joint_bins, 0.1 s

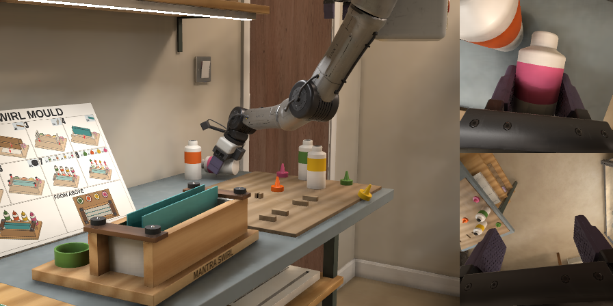R joints 32 131 -38 130 118 -70 40, 250 -500 516, 0 0 -100, -49 -87 0, 94. L joints 27 -12 -42 54 -8 -56 37, 554 -81 36, 50 -9 -86, -18 -98 0, 50. Torso joints 740. Base. Camera -35 1707 388, 29 -94 -16, -96 -30 0

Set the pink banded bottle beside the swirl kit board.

128 128 128 128 128 128 128 255 123 136 127 150 134 116 117 119 128 128 128 128
